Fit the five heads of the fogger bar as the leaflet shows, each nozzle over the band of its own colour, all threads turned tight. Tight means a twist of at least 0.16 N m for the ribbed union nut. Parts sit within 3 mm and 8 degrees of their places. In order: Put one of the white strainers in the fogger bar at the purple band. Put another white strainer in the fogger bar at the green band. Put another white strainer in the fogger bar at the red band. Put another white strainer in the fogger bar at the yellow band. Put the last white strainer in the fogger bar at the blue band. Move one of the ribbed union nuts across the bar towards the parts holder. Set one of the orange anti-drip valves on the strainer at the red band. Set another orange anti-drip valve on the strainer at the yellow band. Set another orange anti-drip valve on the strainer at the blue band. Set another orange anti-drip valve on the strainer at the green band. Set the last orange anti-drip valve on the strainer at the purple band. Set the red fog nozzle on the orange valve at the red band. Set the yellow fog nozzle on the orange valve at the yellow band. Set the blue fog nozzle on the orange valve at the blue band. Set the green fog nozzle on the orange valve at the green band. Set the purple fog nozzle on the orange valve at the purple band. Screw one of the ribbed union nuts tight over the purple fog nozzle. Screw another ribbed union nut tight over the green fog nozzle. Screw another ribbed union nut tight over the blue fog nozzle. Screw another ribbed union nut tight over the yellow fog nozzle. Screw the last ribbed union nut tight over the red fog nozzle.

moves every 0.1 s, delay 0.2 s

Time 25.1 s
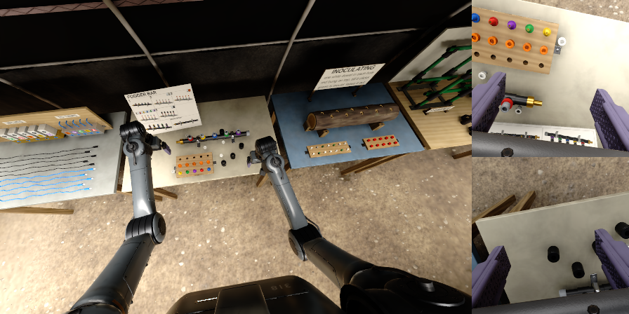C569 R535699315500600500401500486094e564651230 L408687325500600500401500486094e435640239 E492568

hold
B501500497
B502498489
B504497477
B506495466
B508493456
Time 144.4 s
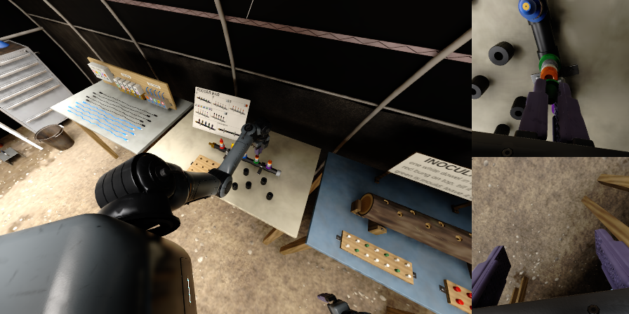C555 R586699218500600500471500596094e506650176 L532686393500600500579500561012e482639321 E573555

L499514499
L500510500
L500506501501500500500
L500504500
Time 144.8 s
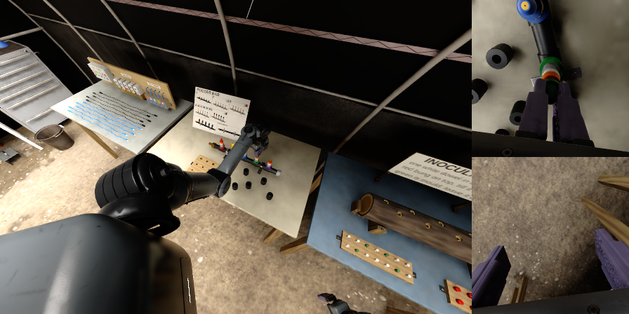C555 R586699218500600500471500596094e506650176 L532691393500600500579500561012e480639322 E573555

hold
L500502499
hold
hold
L500502499500500500516
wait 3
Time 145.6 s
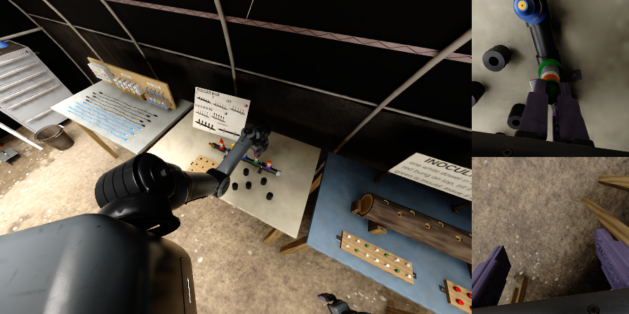C555 R586699218500600500471500596094e506651176 L532692393500600500579500561012e479640322 E573555

hold
hold
L499492501500501500500
L498480500500503500500
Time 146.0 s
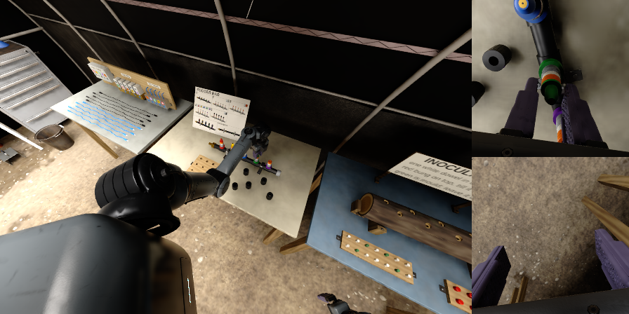C555 R586699218500600500471500596094e506650176 L532693393500600500579500561028e479640322 E573555

L491471497500503500500
L478468493500503500500
L465474490499503500500
L456485488499504501500
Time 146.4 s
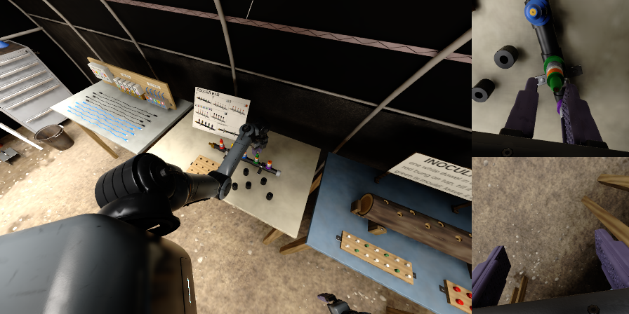C555 R586699218500600500471500596094e506651176 L527681391500600501582499558028e482641317 E573555

L452494487500504501500
L450501486500503501500
L451505485499503501500
L452508486499504500500
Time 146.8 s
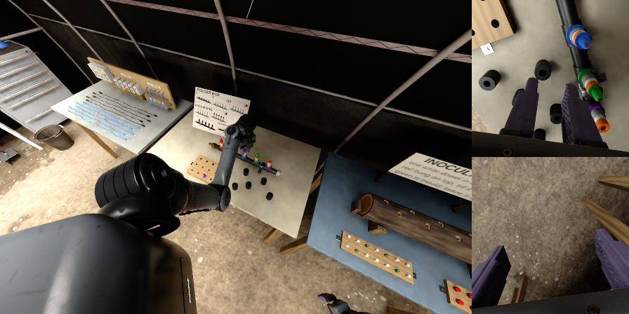C555 R586699218500600500471500596094e506651176 L506677386500600501585500553028e480646306 E573555

L452510487500504500500
L452513487500503501500
L453515487500503501500
L454517487500503500500
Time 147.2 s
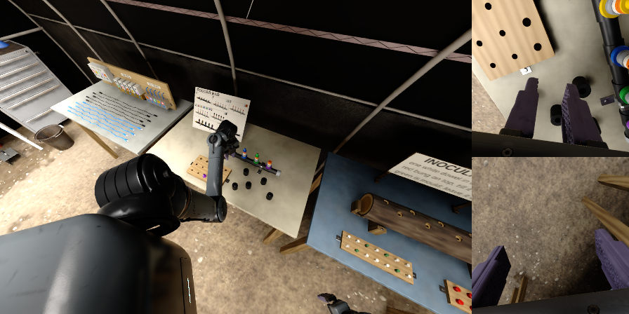C555 R586699218500600500471500596094e506651176 L485682379500600500587500549028e477649296 E573555

L455519488500503500500
L456522488500504501500
L458524488500504501500
L461528489500503500500
